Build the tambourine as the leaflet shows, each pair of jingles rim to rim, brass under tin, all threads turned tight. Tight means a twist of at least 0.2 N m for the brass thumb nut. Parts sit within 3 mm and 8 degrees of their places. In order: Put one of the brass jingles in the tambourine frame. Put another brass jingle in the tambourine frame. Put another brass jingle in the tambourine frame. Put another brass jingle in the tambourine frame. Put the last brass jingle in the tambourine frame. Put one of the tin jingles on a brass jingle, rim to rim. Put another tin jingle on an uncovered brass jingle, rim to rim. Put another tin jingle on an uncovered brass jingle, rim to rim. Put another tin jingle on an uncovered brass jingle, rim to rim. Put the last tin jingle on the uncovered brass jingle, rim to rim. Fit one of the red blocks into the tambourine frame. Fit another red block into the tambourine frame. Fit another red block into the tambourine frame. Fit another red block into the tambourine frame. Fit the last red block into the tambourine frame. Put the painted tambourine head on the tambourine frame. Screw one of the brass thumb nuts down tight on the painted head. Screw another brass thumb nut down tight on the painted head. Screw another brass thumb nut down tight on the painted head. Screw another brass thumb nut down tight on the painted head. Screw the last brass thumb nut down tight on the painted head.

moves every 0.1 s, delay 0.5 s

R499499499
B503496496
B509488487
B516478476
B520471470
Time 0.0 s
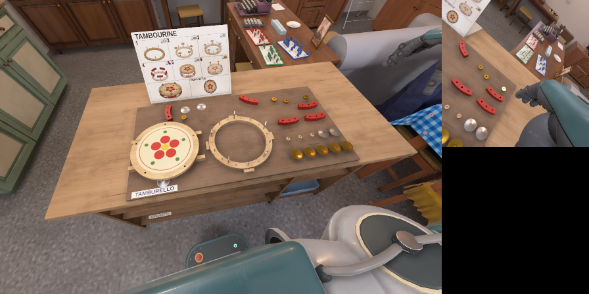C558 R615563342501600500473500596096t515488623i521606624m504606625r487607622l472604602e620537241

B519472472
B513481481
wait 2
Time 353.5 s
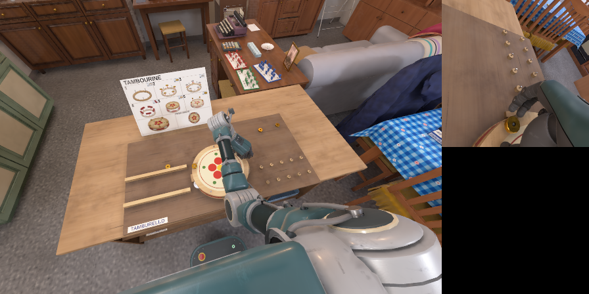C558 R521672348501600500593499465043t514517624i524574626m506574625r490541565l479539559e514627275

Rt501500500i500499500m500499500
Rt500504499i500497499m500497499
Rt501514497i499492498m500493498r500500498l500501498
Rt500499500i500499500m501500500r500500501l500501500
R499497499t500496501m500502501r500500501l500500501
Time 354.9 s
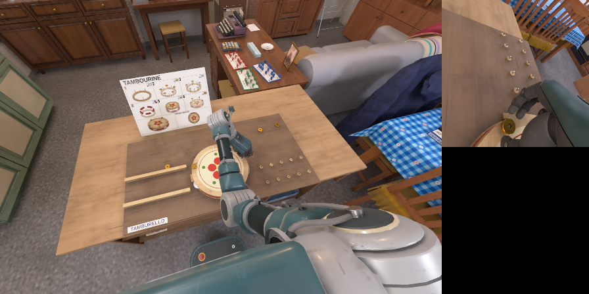C558 R521667348500600500594500465033t515523624i524570625m506571625r490540566l478539560e510626275

R499499499
Re497501502
hold
hold
hold
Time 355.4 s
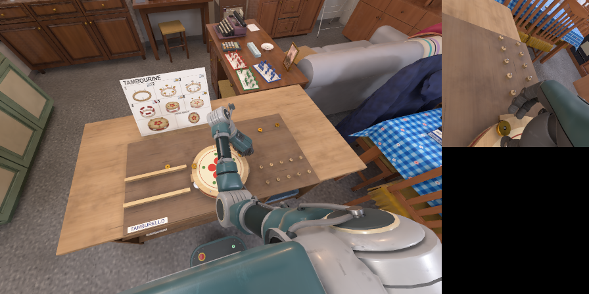C558 R521665348501600500594499465033t515522624i524571625m506571625r490540566l478539560e508626274

hold
R493500498500494500500e504503497
R485500497500486500500e510508492
R475500495500471500500e524515486
R468499494501459500500e540518485
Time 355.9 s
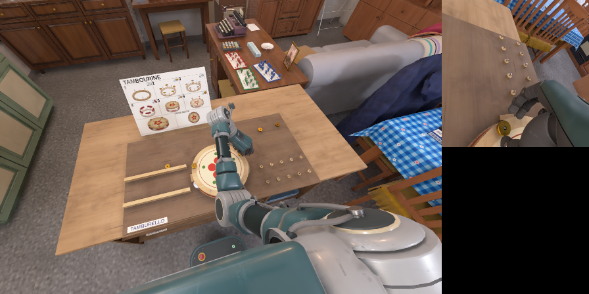C558 R521664348501600500593499465033t515522624i524571625m506571625r490540566l478539560e507625275

R460500493500452500500e549515491
R455500492500450500500e542510495
R452501492499450500500e530506494
R451501492499450501500e522504493
R451500493500451501500e520503496
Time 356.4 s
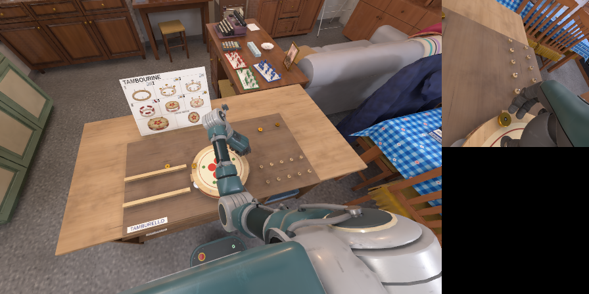C558 R516664347501600500599499483033t515522624i524571625m506571625r490540566l478539560e512628272

R452499493500450501500e520501500
R452498494501450501500e527496515
R452498494501450501500e534488532
R452499494500451501500e530485537
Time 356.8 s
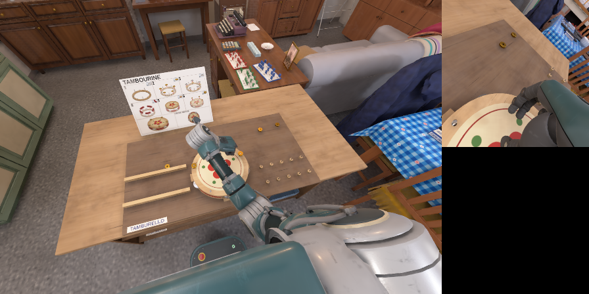C558 R500664345501600500588499548033t515522624i524571625m506571625r490540566l478539560e527633268

R452500494499450501500e518486532
R451499494500450501500e508486528
R451497494500450501500
R451497495500451501500
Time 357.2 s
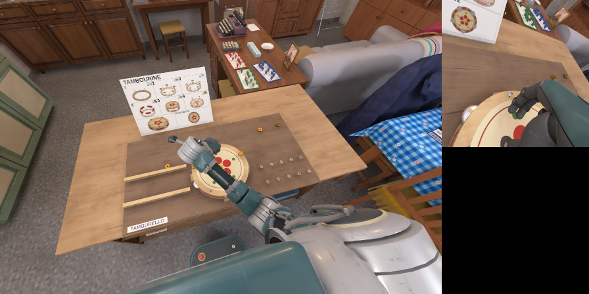C558 R481664343501600500538499592033t515522624i524571625m506571625r490540566l478539560e536633269

R450498495500450501500
R451501495500450502500
R454504495499450502500
R465512496499452501500
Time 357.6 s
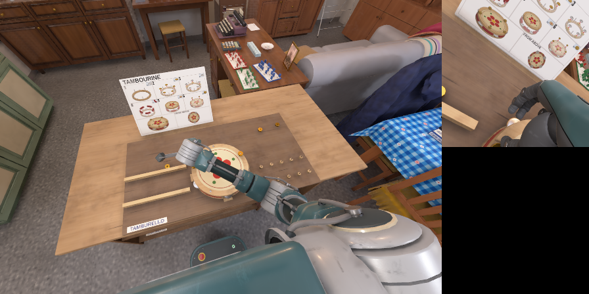C558 R461664340502600500471500596033t515522624i524571625m506571625r490540566l478539560e544627282

R477519498500454501500e473472528
R489519500500464502500e478479519
R496514502500476502500e483487510
R499507500500487502500
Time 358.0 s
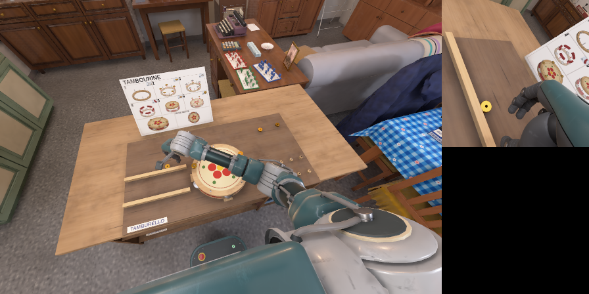C558 R440665337502600501413501549033t515522624i524571625m506571625r490540566l478539560e537617298

R499502499
hold
hold
hold
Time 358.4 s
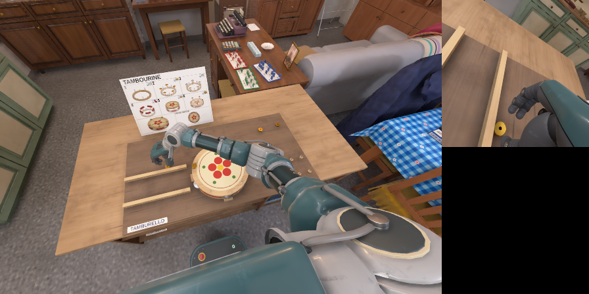C558 R433673336502600501400502494033t515522624i524571625m506571625r490540566l478539560e528609305

hold
hold
R500500499
hold
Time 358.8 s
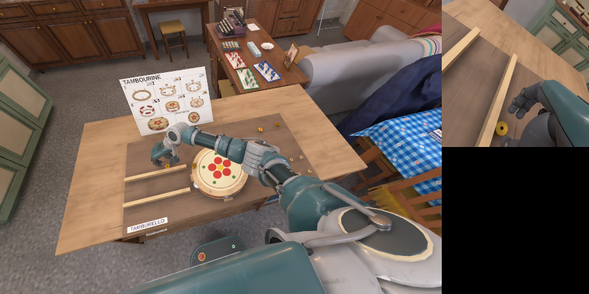C558 R432674336500600501401500486033t515522624i524571625m506571625r490540566l478539560e527609306

hold
R499506499
R499513498
R499518497
R499517498
R499514498
R499510498
R499505498
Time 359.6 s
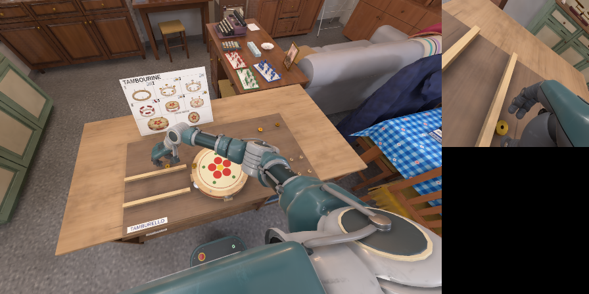C558 R432677336500600501401500487033t515522624i524571625m506571625r490540566l478539560e526609305

hold
R500500499
hold
hold
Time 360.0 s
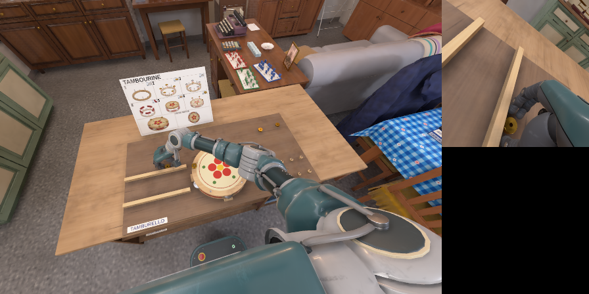C558 R432682336500600501401500487033t515522624i524571625m506571625r490540566l478539560e524611303

Rt500505500i500495500m500495500
hold
Ri500495500m500495500
Rt500505500i500495500m500495500
Ri500495500m500495500
Rt500505500
R499496499t500506498m500498499
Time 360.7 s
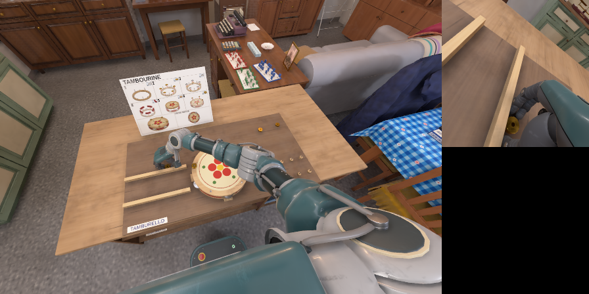C558 R432683336500600501401500487032t515523624i524570625m506570625r490540566l478539560e524611303

R499492499t501517495i499493498m500494497r500500497l500500498
R499484499t502524491i498489496m500490495l501500497
R500477498t502521493r500500497
R500467498i498488496m499489496r500500497l501501497
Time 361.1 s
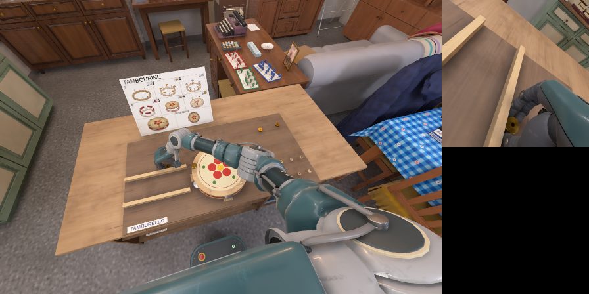C558 R432683336500600501401500487021t515527625i524563626m506563625r490540566l478539560e524611303

R500463499t501513496i499491497m499493497r500500497
R499467500m500494498r500500497l500500498
R499477499t501513497r500500497l500500498
R499488498i498493498l500500498
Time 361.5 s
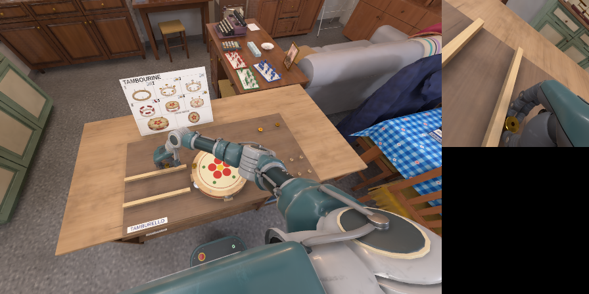C558 R432680336500600501401500487017t515530624i524563626m506562625r490540564l479539558e525610304

Rr500501497l500501498
Rt501513496m500495498l500501498
R500500499t501512497
Rt501511497i499493498r500501499l500501499
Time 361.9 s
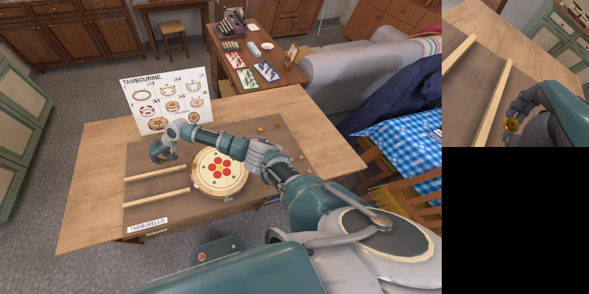C558 R432667336500600501401500487017t515530624i524562625m506561625r490540561l479540555e529607307

R500499499t501510497i499494498m500496498
Rr500502499e500500504
Re501504506
Rt501512497i499493498m499495499e501509506
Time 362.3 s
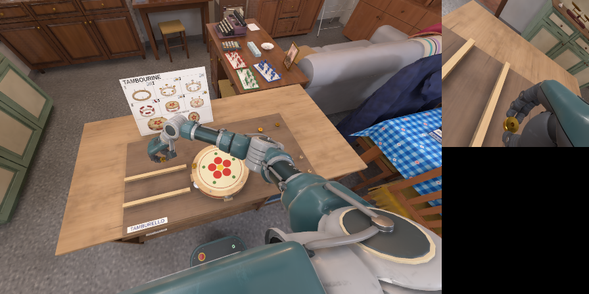C558 R432664336500600501401500487018t515529624i524562625m507561625r490541557l478541552e530606308

Rt501514496m499494498r499501500e501511505
Ri499492498e501510505
Re500509504
R499500498m500495498
Rt501512497i499493498
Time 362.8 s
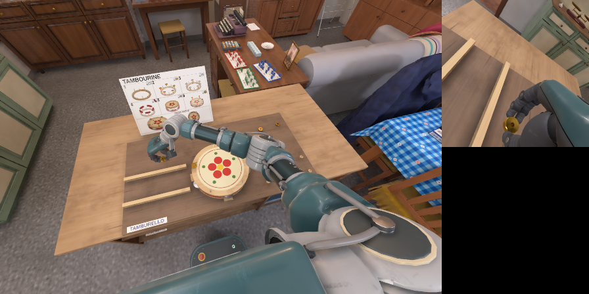C558 R432662336500600501401500487018t515529624i524562625m507562625r490543556l478542551e530605309

hold
hold
Rm500496498
Rt501511497
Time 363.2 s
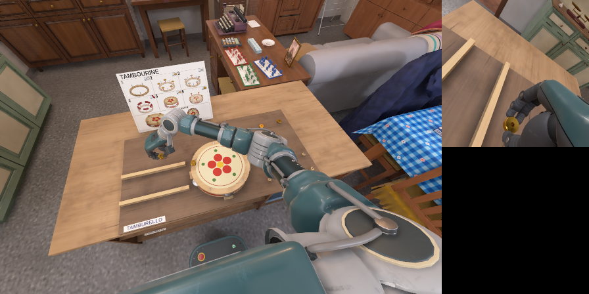C558 R432656336500600501401500487017t516529624i524562626m506561625r490543556l478542551e531603311

hold
R505499495500496499500
R513499490500490499500
R526498483500479500500
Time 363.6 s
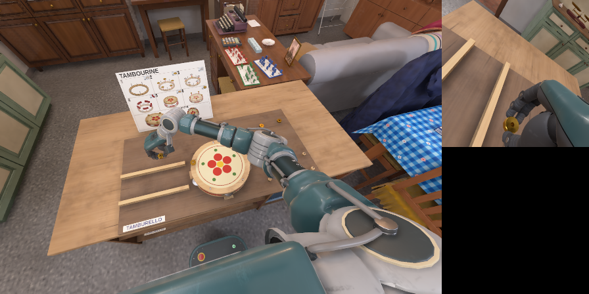C558 R432655336500600501401500487017t516529624i524562626m506561625r490543556l478542551e531603311

R536499476500467500500
R545499472500459500500t501512497
R549499468499457500500t501514496i498492497m500494498
R551499467499457499500t501516496i498491497
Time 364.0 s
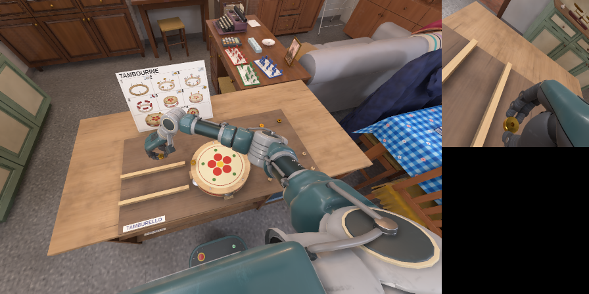C558 R433655335501600501401501484018t516529624i524562626m506561625r490543556l478542551e532603311

R551499466499456499500t502517495i498490497m500493498
R551499467499456499500m500493497
R551500467499456499500t502516495i499491497
R549500468499457499500t501515496m500494498e517493503
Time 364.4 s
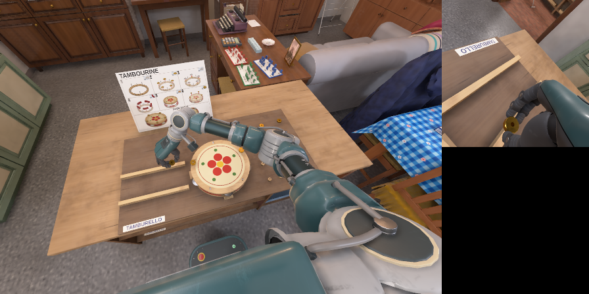C558 R451655325500600502423501436017t515529624i524562625m506561625r490543556l478542551e542602311

R545500470499457499500e513492504
R535501477499464499500t501514496i498492497m500495498
R523504485500475499500t501513497
R512504492500487499500i498493498
